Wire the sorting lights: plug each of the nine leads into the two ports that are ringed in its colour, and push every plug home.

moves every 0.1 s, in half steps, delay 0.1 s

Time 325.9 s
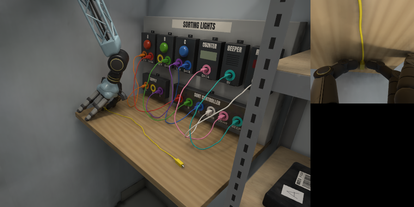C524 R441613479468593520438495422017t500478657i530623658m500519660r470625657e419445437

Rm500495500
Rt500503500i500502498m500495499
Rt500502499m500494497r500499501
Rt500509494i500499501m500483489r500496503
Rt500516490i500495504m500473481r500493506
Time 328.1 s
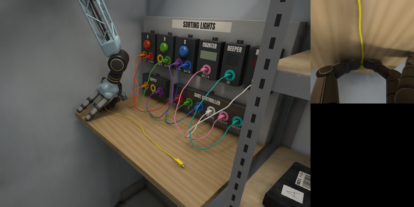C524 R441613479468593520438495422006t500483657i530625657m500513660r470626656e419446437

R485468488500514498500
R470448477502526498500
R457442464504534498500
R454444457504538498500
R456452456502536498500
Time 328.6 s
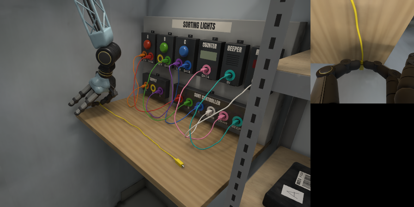C524 R435603474474592528423497436006t500483657i530625657m500513660r470626656e418433432

R464456460500536498500
R471462465500538498500
R485466472500538498500
R496472476500538498500
R512478485500538500500
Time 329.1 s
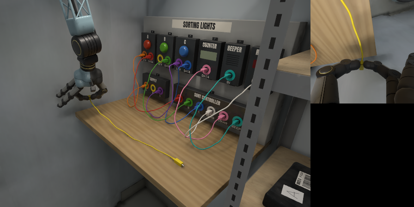C524 R428593465487592536406500465006t500483657i530625657m500513660r470626656e413418425

R523482494500538500500
R534486501500538498500
R542488506500538498500
R547490513500538498500
R556494520500540498500
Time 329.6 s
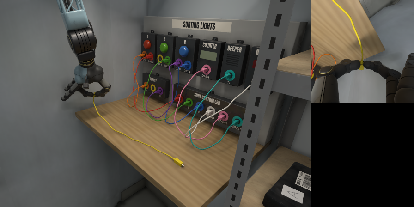C524 R436589464500592538400501498006t500483657i530625657m500513660r470626656e408413423

R562498526500540498500
R563500530500538498500
R567502535500538498500
R571506539500538498500
R574510547500538498500
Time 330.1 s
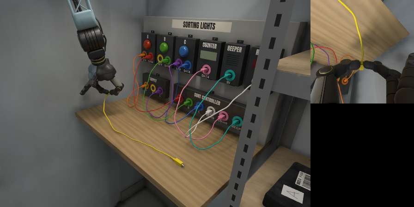C524 R452588472514592536405502532006t500483657i530625657m500513660r470626656e411415424

R577510554498538498500
R580512562498538498500
R584514566500536498500
R584514570500532498500
R583514572500528498500
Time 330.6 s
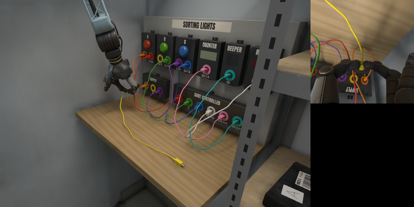C524 R473592486525592529421503561006t500483657i530625657m500513660r470626656e420423426

R583512574500524498500
R579512572500520500500
R565508557500512500500
R544504538
R520500520
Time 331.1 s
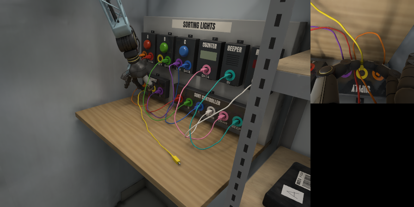C524 R492595503530593522433504574006t500483657i530625657m500513660r470626656e434438427

R505498507
hold
R500498498502500498500
hold
R498500500500500500500
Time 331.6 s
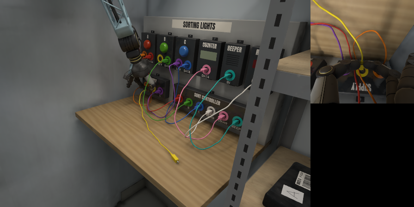C524 R494595504531592524432504574006t500483657i530625657m500513660r470626656e435440427

hold
hold
R500500500
R500502504500498500500
R499504506502496498500
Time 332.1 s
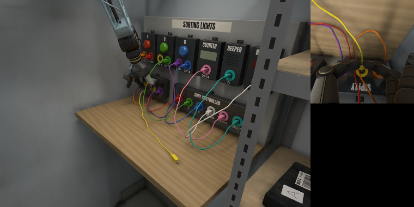C524 R493595504530592524432503574006t500483657i530625657m500513660r470626656e435440427

R501502506
R502500504
R506498503
R506500503
R508500505500498500500
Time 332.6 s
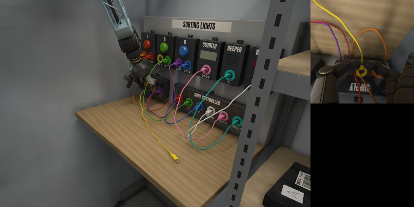C524 R494595506531592525431503572006t500483657i530625657m500513660r470626656e435441428

R507498507500496500500
R509498507500494500500
R509498509500492500500
R511498511
R511498513500496502500
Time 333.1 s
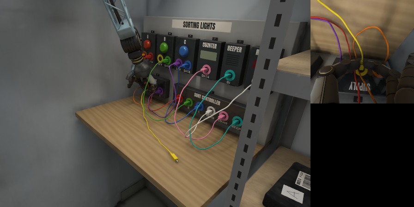C524 R496595507530592526428504569006t500483657i530625657m500513660r470626656e438442426

R511498513
R513500513
hold
R500500500
hold
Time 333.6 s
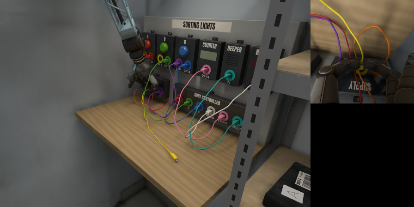C524 R497595508529592526427503569006t500483657i530625657m500513660r470626656e441443425

hold
R500500502
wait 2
Rt500497501m500505500r500499501
R502502500t500495501m500508500
Rt500495501m500509500
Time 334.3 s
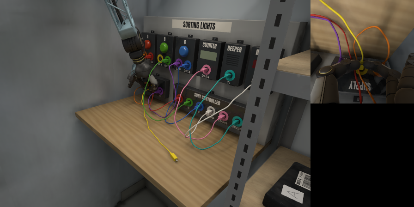C524 R496595507529592527427503569007t500483657i530625657m500513660r470626656e440442425

R498500496t500495501m500507500
R484496482t500496501m500501500
R465490466m500498500
R441484450t500499501
R424478436t500501500
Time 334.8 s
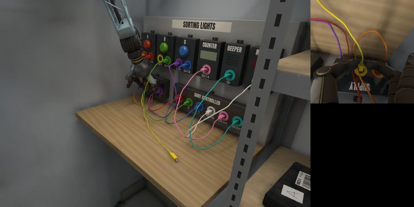C524 R493595504529592527427503568020t500477658i530625657m500521660r470625656e437439426

R417474426t500502500
R417472424498500502500
R421472420
R426472418496502504500
R430470415495508506500
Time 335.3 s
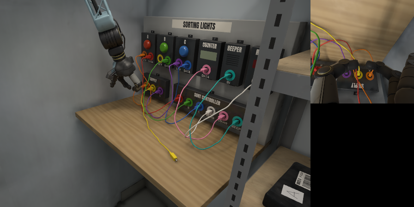C524 R474588487528592527427502568017t500479658i530625657m500519660r470625656e417423427

R440468412495514510500
R461468410493524511500
R482472412493534513500
R504480420493538511500
R521486424495540510500
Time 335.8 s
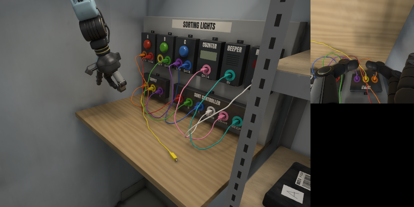C524 R461580465525595520439500579017t500479658i530625657m500519660r470625656e410409420

R534492423497540506500
R538496417498540502500
R539502409498540500500
R537504407498540500500
R536506399498540498500
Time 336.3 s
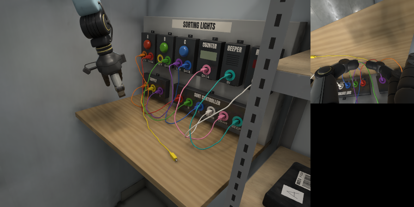C524 R468578444526596510470499595017t500479658i530625657m500519660r470625656e414404414

R534508395498538498500
R533510393498538496500
R533512393498538496500
R533512391498540496500
R533512393498540496500
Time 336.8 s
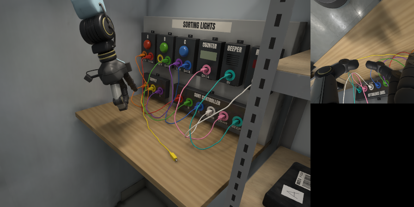C524 R476581417530595500504499600017t500479658i530625657m500519660r470625656e417406414

R532514395496540496500
R532514399496538498500
R533514405496538498500
R533512411496540496500
R532512421496540496500
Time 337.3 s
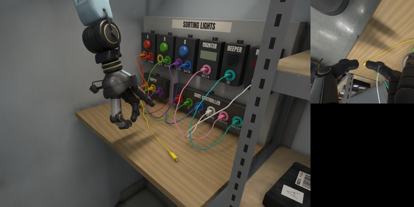C524 R484584390530595488537500593017t500479658i530625657m500519660r470625656e426410413

R533512431496540496500
R537510445496538496500
R538510458496538496500
R539508476498540498500
R541510490498540496500
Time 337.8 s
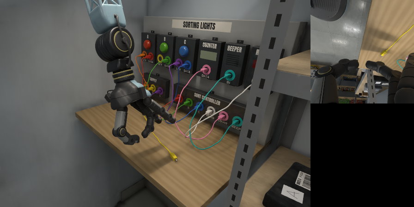C524 R493587374527593475567500574017t500479658i530625657m500519660r470625657e435416413

R548514505500540496500
R550522521501538494500
R556534540503536494500
R561548550502532496500
R563562558502520496500
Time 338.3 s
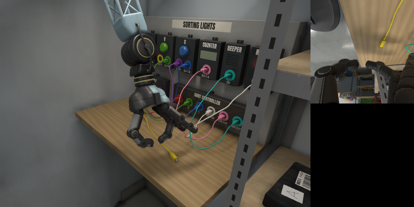C524 R505592376520592467588497547017t500479658i530625657m500519660r470625657e441425415

R559568558
R542560544502500498500
R529542529
R513522511
Ri500499500
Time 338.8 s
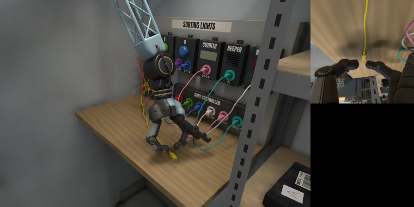C524 R518606388518592466592496538017t500479658i530625657m500519660r470625657e447442421

R500500500
Ri500500499
Ri500505495
Ri500506494
Ri500506493
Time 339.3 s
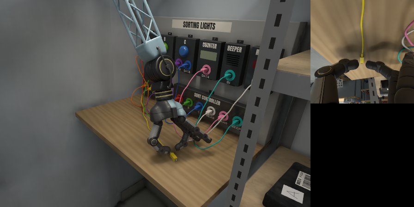C524 R518607388519593467592495538017t500479658i530622660m500519660r470625657e448443421

Rt500499500i500507493
R498504502503500494500t500497500i500507492m500503501
R495512506508500485500i500507492
R495518506508500483500i500507492m500502500
R498520504i500508490
R500520500i500508490
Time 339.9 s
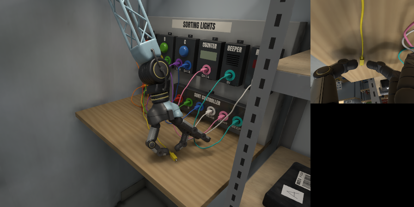C524 R518609389526592470592486538022t500476658i530625657m500521660r470625657e445444423

R500518500i500508489
R500512500i500507490
R500508500i500507490
Ri500506491
Ri500505492
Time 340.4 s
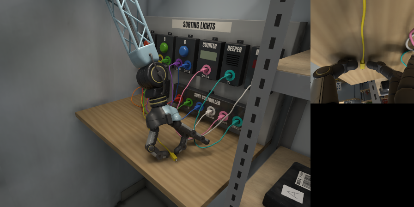C524 R518612389527592471591485538021t500477656i530630651m500521660r470625657e446447424

Rt500498502i500505493
Rt500498503i500504493
Rt500497503i500504493
Rt500500502i500497502m500498500
Rt500503502i500494506m500495500
Ri500494506
Rt500503501m500495500
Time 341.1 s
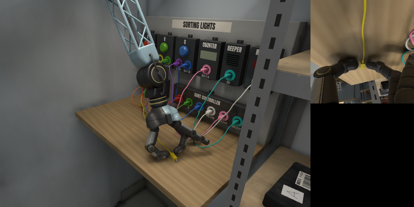C524 R518612389527592471591486538016t500479657i530625656m500519660r470625657e446447423

Rt500503501m500495500
Rm500495500
Rt500499501m500501500
Rt500506498i500499500m500487493r500497502
Rt500513493i500497503m500476484r500494505
Rt500518490i500494505m500469478r500493506
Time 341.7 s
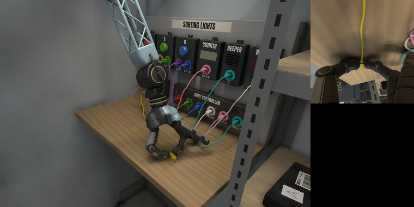C524 R518612389527592471591485538009t500482656i530622660m500514660r470624658e446447424

Ri500493506r500492506
Rt500518489i500491506r500492506
Rt500519489i500492506m500470479r500492506
Ri500494504r500492505
Rr500492505
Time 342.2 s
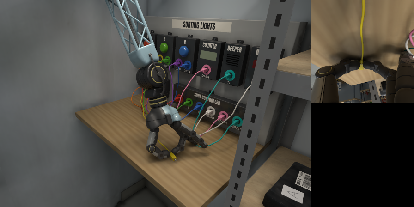C524 R518612389527592471591485538006t500482656i530613667m500512659r470613666e446447424

Rr500492505
Ri500507494r500511492
Rr500518487
Rr500518487
Ri500507494r500511491
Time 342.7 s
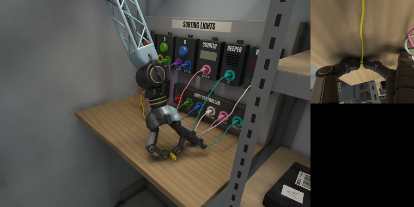C524 R518612389528592472591484538006t500483656i530612667m500512659r470615665e446447424

Ri500507494
Ri500507494
Ri500507494r500502498
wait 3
R489486491
R476462482500498500500
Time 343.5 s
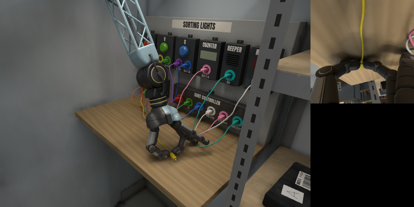C524 R518612389527592471591485538006t500483656i530615665m500512659r470624658e446447424

R460434476502496498500
R446416477502492496500
R441408486505486492500
R438408500509478491500
R439410512511474489500
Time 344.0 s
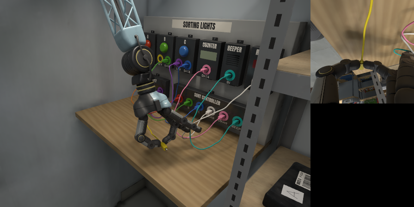C524 R508596385532591475588481543006t500483657i530615665m500512659r470624658e437429420

R442412522513472489500
R444416537515470489500
R447420547515468489500
R450426555515468489500
R454432564515466491500
